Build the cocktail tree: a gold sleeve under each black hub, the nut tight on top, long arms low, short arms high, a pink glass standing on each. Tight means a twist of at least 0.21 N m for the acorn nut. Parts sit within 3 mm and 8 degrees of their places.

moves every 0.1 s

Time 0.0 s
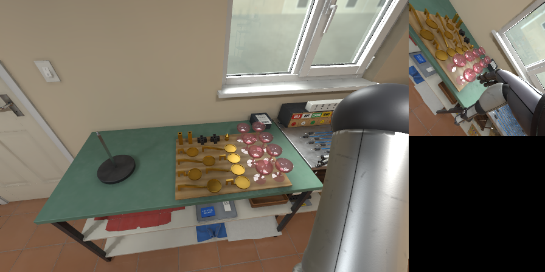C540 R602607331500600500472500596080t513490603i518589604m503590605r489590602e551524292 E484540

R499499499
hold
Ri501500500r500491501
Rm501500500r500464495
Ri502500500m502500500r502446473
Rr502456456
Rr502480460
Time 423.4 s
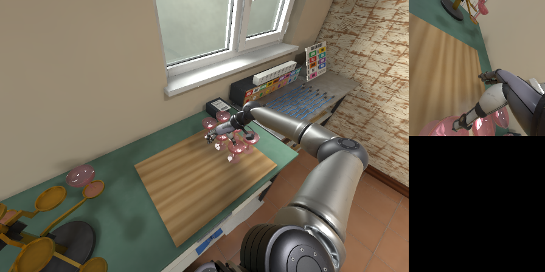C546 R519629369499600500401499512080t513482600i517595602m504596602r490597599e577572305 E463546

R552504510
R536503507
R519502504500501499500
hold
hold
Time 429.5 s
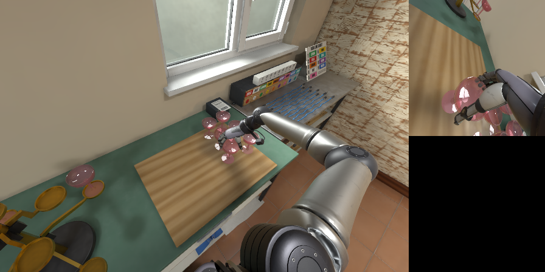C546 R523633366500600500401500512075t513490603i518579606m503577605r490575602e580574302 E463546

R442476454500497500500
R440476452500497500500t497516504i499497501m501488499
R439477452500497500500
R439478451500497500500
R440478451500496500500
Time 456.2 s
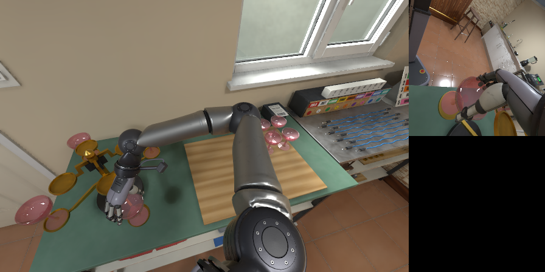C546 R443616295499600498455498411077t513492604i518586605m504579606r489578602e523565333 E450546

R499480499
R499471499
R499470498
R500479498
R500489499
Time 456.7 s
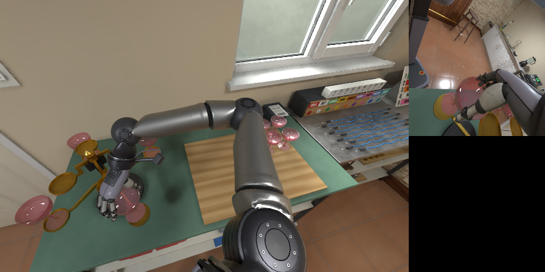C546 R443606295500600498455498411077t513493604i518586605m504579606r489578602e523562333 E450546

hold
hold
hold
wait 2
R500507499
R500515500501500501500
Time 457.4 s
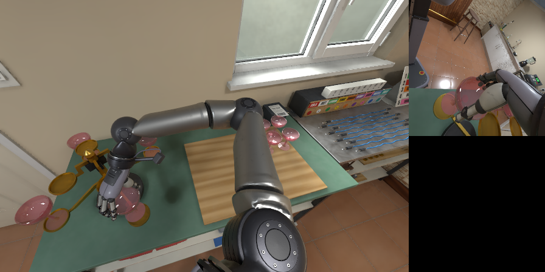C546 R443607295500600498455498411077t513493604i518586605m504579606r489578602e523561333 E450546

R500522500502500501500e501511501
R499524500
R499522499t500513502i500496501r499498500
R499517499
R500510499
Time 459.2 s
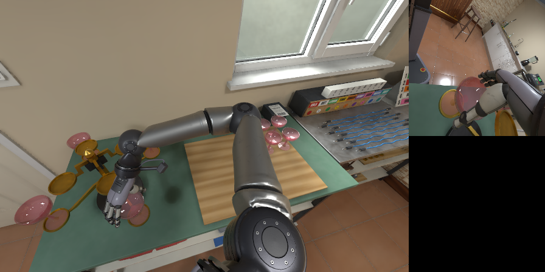C546 R443617295499600500455499411080t513483600i518597600m503594603r488593600e523565333 E450546

Rt500500499m500503498
Rt500501500
hold
hold
hold
R500489499
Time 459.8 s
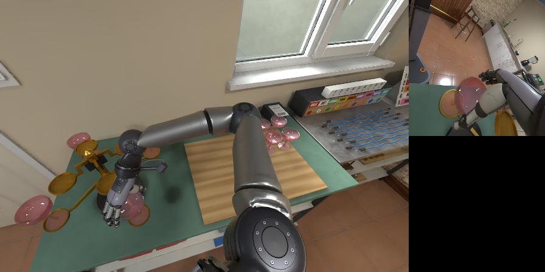C546 R443617295499600500455499411080t513482600i518596601m503596601r489597598e523565333 E450546

R501479500
R507475504500505500500
R515477510500512500500
R527480519500521500500
R537481528500529500500
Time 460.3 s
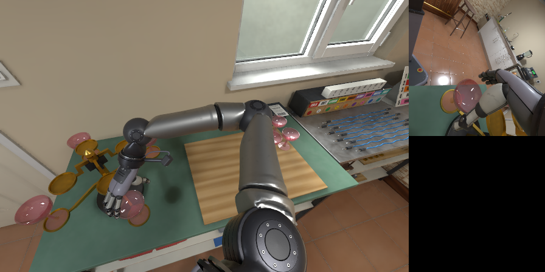C546 R448608299498600500444499417080t513482600i518596601m503597601r489597598e532563332 E450546

R544484534500534500500
R547486536500536499500
R547490538500536499500
R547493539500536499500
R548496540500536499500
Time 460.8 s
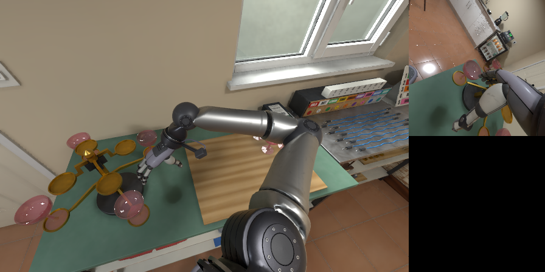C546 R468602316499600501409499458080t513482599i518596601m503597601r489597598e561570320 E450546

R549498541500536499500e544521459
R549501542500536499500
R550504542500536499500
R550506542500535500500
R550508543500535500500
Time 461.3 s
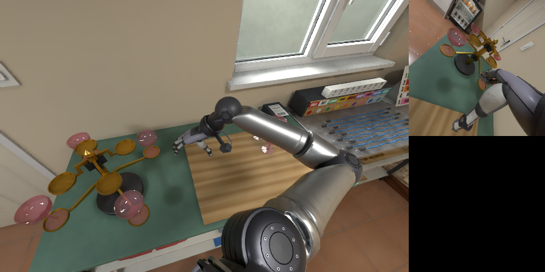C546 R490603335499600500401499512080t513482600i518596601m503597601r489597598e577579302 E450546

R550510543500534499500
R550511542500534499500
R551513542501534499500
R552515541501534499500
R552517540500534499500
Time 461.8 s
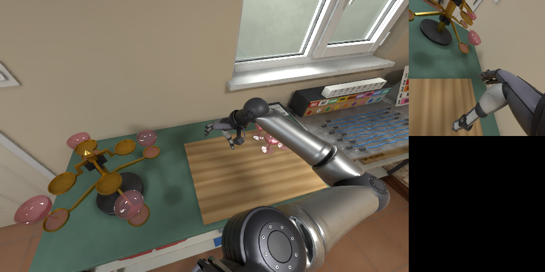C546 R513608354500600500420499560080t513482600i518596601m503597601r489597598e583581289 E450546

R552517539500533500500
R553518538500533500500
R554519537501533499500e501503495
R555520536501534499500
R555520534500534499500
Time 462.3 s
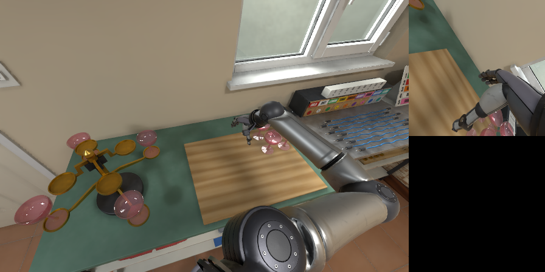C546 R537617371500600500461500592080t513482600i518596601m503597601r489597598e584582286 E450546

R555520532500534500500
R556519531500534499500
R557518529501534499500
R557517527501534499500
R556516523501534499500
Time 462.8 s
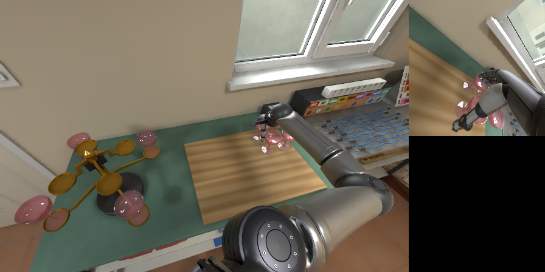C546 R563626385500600500512500599080t513482599i518596601m503597601r489597598e583581289 E450546

R554514520500532499500
R543511515500526500500e493501514
R531509510501519500500e494503512
R516505505501511499500
hold
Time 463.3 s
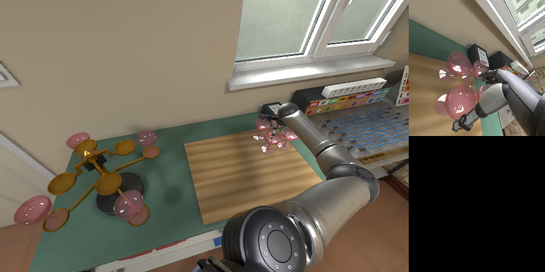C546 R582631391500600500547500588080t513482599i518596601m503597601r489597598e580581295 E450546

hold
R499499500500500500500
hold
hold
R497512499
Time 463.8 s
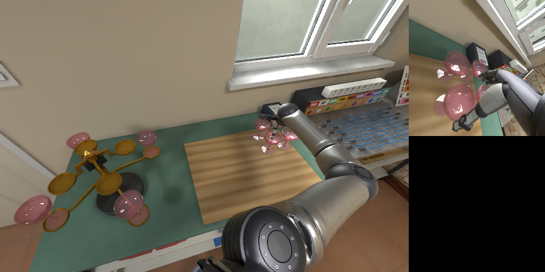C546 R582631391500600500548500587080t513482599i518596601m503597601r489597598e580581295 E450546

R497524498
R497530498
R498528499
R499518499
hold
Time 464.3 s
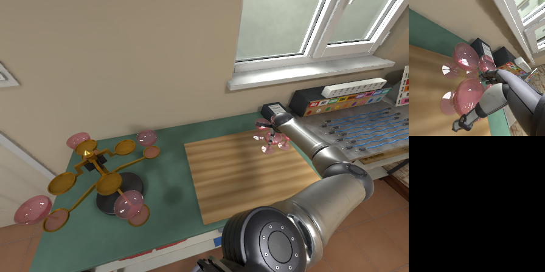C546 R582642391500600500548500587080t513482599i518596601m503597601r489597598e579582296 E450546

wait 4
R498499500
hold
hold
R498499500t500506503i500495503m500495503r500496503
hold
Rt500507503i500494503m500495503r500495503
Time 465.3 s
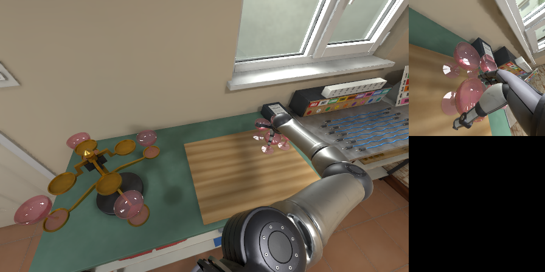C546 R581642391500600500548500588080t513486601i518593603m503593604r489595600e579582296 E450546

Rt500506503i500494503m500495502r500494502
Ri500495502m500495501r500494501
Rt500504501i500496501m500495500r500495501
Rt500499500i500501500m500495500r500494500
Ri500501500m500495500r500494500
Rt500497499m500495500r500495500
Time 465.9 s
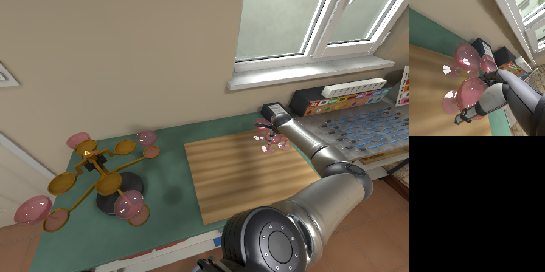C546 R581642391500600500548500588080t512489603i518588604m503583605r489583602e579582296 E450546

Ri500501500m500495500r500494500
Rm500495500r500494500
Rm500495500r500495500
Rt500507502m500499500r500501500
Rt500514503i500497501
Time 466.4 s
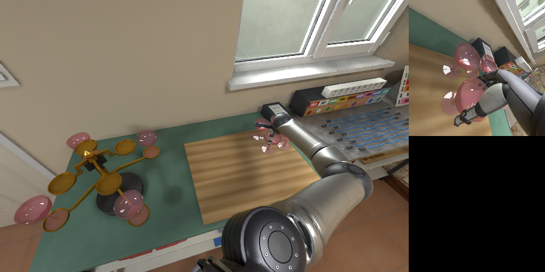C546 R581642391500600500548500588080t513490603i518589604m504580605r489578602e579582296 E450546

Rt500519504i500494502m500498500
Rt500518503i500492502m500493500
Rt499514502m500490500r501496501
Rt499514502
hold
Rm500490500
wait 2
R498489500
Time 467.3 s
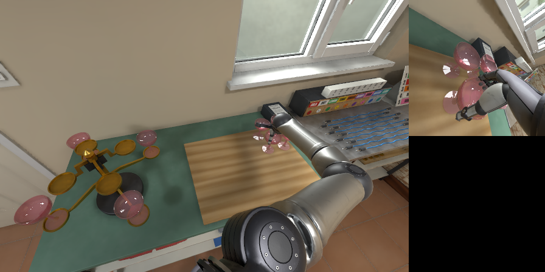C546 R581642391500600500548500588075t513495605i518584606m503581605r489579603e579582296 E450546

R494478500500499500500
R480467499500496500500
R464463499500492500500
R448463498500489500500
R438465498500487500500t498514502i500497501r500497500e497497506
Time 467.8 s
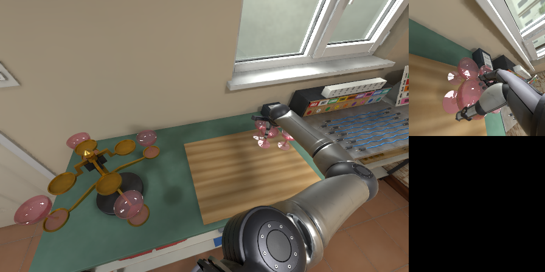C546 R571630391500600500541500591075t513495605i518584606m503581605r490579603e580580296 E450546

R432467497499485500500e494498511
R430468496499485500500
R430470494499485500500
R430471494500485500500
R429472493500485500500
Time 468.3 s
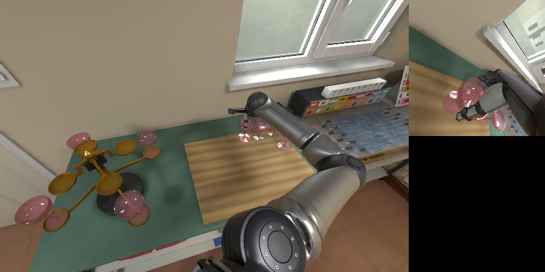C546 R541616389500600500520500598076t513495604i518585605m503581605r489579602e577579302 E450546

R429473493500485500500
R429474491499485500500
R429474491499485500500
R429474490500485500500
R429474489500485500500
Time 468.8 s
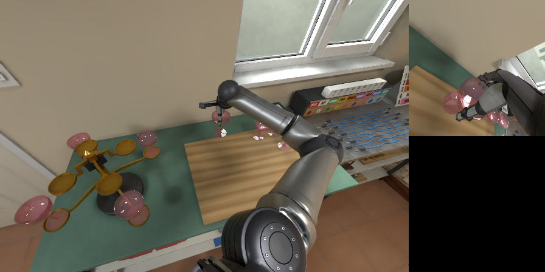C546 R510605385500600499497501600076t512495604i518585605m503581605r489579602e567574314 E450546

R429475488500485501500
R429475487499485501500
R429475486500485500500t498513502r501496500
R430476485500485500500
R430477484500485500500
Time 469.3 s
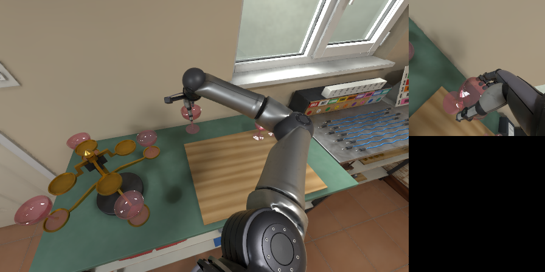C546 R478594380501600499474501597076t512494604i518585606m503581605r489579602e551566325 E450546

R430478484500485501500
R429478483500484500500e452483514
R429479482500484500500e449484511
R429480480500484500500e446486508
R430481479500484501500t500513502r500496500
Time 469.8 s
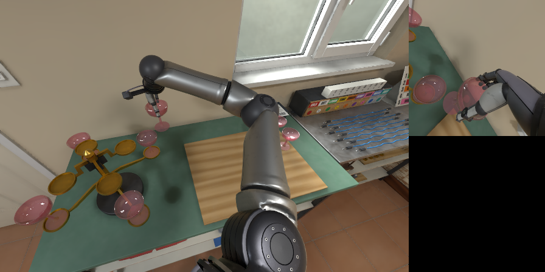C546 R447585372501600498452502588076t512494604i518585606m503581605r489579602e529557331 E450546

R430482477500484501500
R431483476500484500500
R431485475500484500500
R431487473500483500500e440493487
R431489471500483501500e438498483
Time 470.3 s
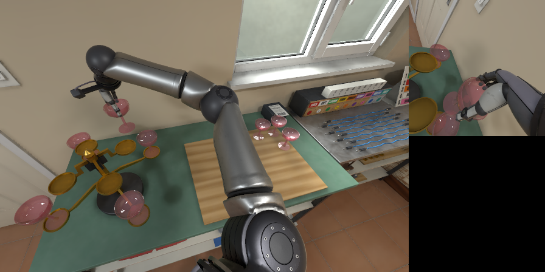C546 R417578362502600498431503573076t513494604i518585606m503581605r489578602e503551329 E450546

R432492470500483501500
R435495469500483501500
R440498469500484500500
R453502473500487500500
R468504480501491500500
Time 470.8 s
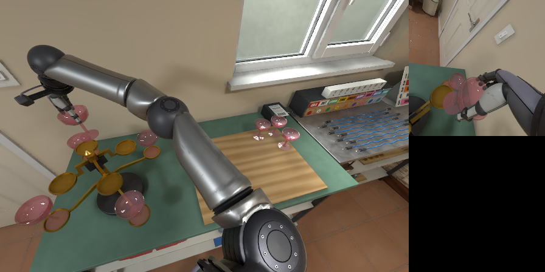C546 R389577350503600497416504553076t513494604i518585606m503581605r489578602e477551315 E450546

R484504488501495501500
R493501495
hold
hold
R500499498
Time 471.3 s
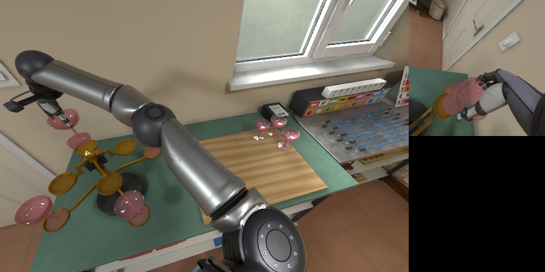C546 R384578347502600498413503550076t513494604i518585606m503581605r489578602e472552312 E450546

hold
hold
hold
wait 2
R502498497
hold
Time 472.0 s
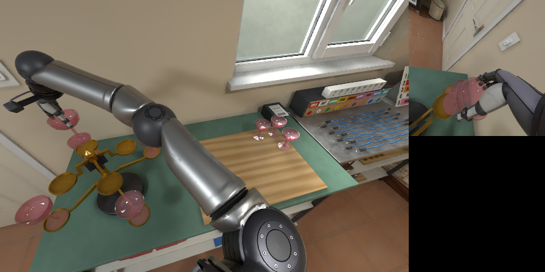C546 R385578347502600498413503550076t513494604i518585606m503581605r489578602e473552312 E450546

hold
hold
hold
R502505496
R504512494500500501500
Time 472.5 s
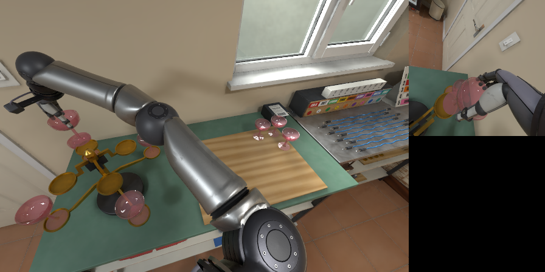C546 R385579346502600498413503550076t513494604i518585606m503581605r489578602e474552313 E450546

R505518495
R504520496e512513513
R503518497e508512509
R501514497
R500507498
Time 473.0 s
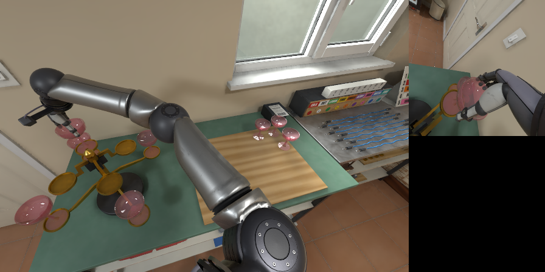C546 R386587345501600498413502550076t513494604i518585606m503581605r489578602e478556318 E450546

hold
R501500499
Ri499497501m501491500
hold
Rt499510502i499497501m500493501r501497500
Rt500503500i500498500m500498500r500499500
Rt500499500i501500500m500501500r500501500
Rt500499500i501501500m500502500r500502500
Rt500498500i500503499m500504500r500504500
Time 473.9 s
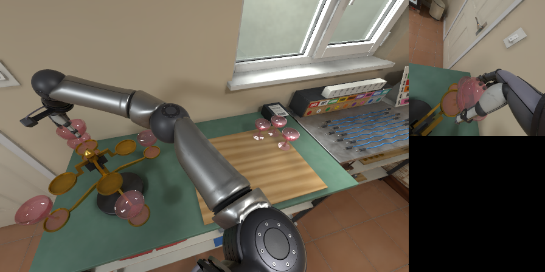C546 R386587345501600498413502550080t512490603i518586605m504582606r489579602e478556318 E450546

Rt500498500i500504498m500505500r500505500
Rt500490495i500512493m500514496r500516496
Rt500490495i500510495r500515496
Rt500494496i500506497
Rt500499499
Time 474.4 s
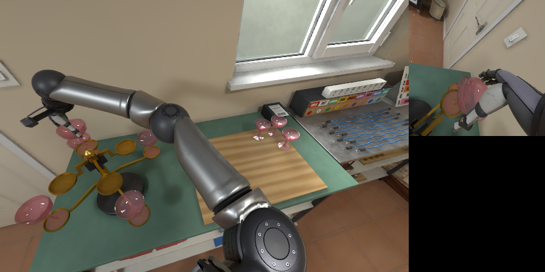C546 R386587345501600498413502550080t513481599i518597600m504596602r489596599e478556318 E450546

Rm500501499
hold
hold
R500488498
R501478499
R509472502500502501500
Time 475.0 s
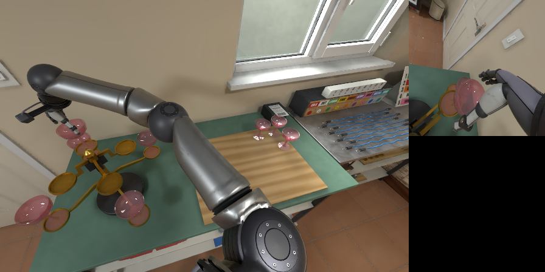C546 R387583345501600498413502550080t513482599i518597600m504597601r489597598e478555317 E450546

R521474506500505500500
R539478515500510500500
R555482522500514500500e548493525
R565488526500517500500
R569493528500518500500
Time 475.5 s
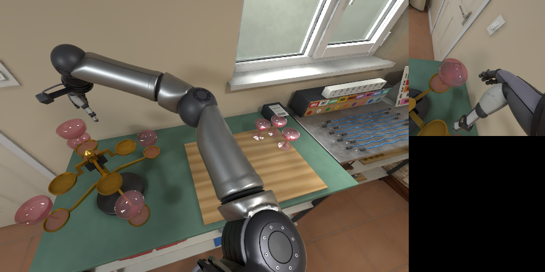C546 R407575354500600498424501565080t513482599i518597600m504597601r489597598e494550325 E450546

R570498528500519500500
R570502527500519500500e558506513
R569506527500520500500e556510509
R569509527500520499500e553512505
R569511527500520499500e553513501
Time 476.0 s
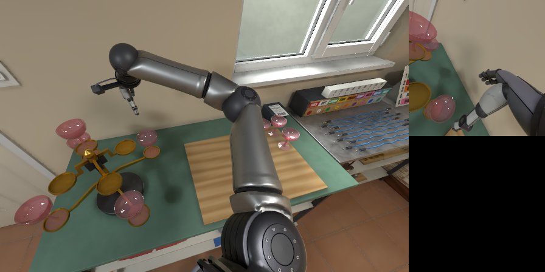C546 R437577367499600499447501585080t513482599i518597600m504597601r489597598e519553331 E450546

R569513526500519499500e551514498
R569515525500519499500e547516496
R568517524500519500500
R568519523500519500500
R568519523500519500500
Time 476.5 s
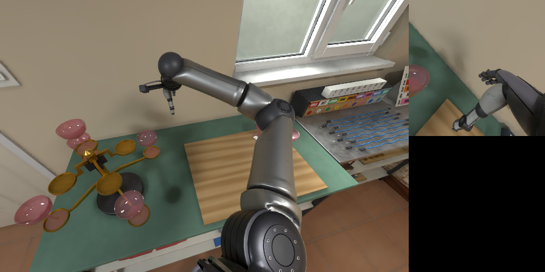C546 R468585379498600499474501596080t513482599i518597600m504597601r489597598e541560329 E450546

R569520522500518499500
R569521521500518499500
R569523519500518499500
R569523518500518499500
R569523517500518499500
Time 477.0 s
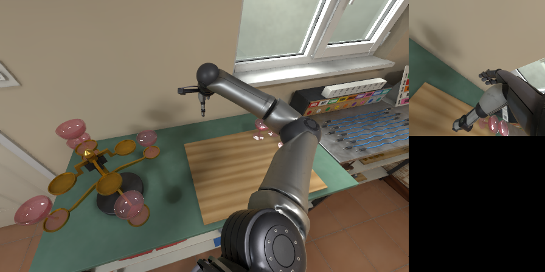C546 R499595388498600499501501600080t513482599i518597600m504597601r489597598e557568322 E450546

R569524516500518500500
R569525515500517500500
R569525514501517499500
R569525513501517499500
R570525511500516499500
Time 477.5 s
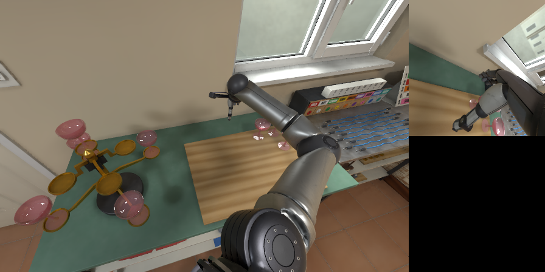C546 R530606395498600500527501596080t513482599i518597600m504597601r489597598e568575313 E450546

R570525509500516500500e515506484
R571524508500515500500
R571524506501515499500
R571524505501515499500
R571524503500515499500
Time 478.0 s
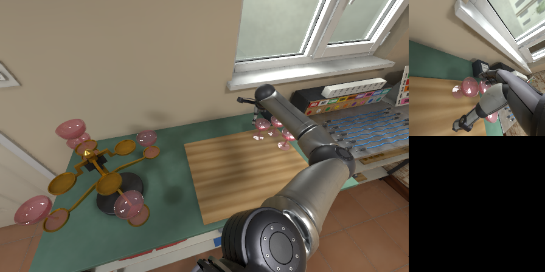C546 R561617399499600500549501587080t513482599i518597600m504597601r489597598e574578306 E450546

R571523501500514499500
R571522499500513499500
R571522497500512499500
R570521495501512500500
R565519494501510500500
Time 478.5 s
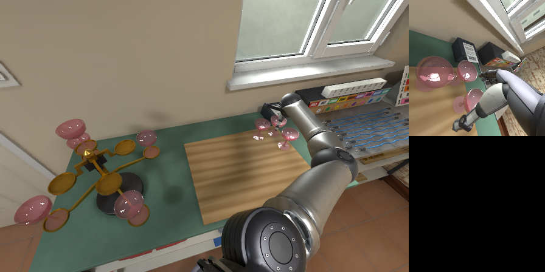C546 R593628398499600500565501576080t513482599i518597600m504597601r489597598e575579304 E450546

R552516494501508499500
R536512495500505499500
R519506497500503499500
hold
hold
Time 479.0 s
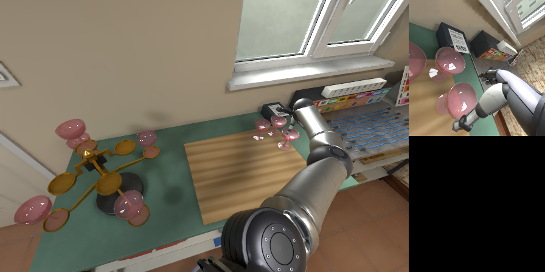C546 R606632397499600500570500572080t513482599i518597600m504597601r489597598e573579306 E450546

R499499499
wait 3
R497499499
R496500500
hold
hold
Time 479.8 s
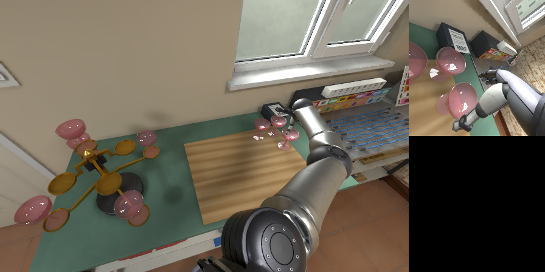C546 R606632397499600500570500572080t513482599i518597600m504597601r489597598e573579307 E450546

hold
R499509499
R499520499500500499500
R499526499
R499524500
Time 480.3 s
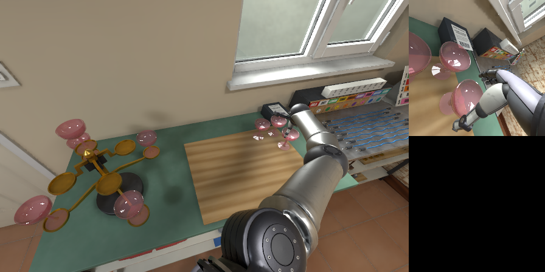C546 R606639397500600500570500572080t513482599i518597600m504597601r489597598e572580308 E450546

R499515499
hold
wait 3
R499499499
Rt500505503i500494503m500495503r501495503
hold
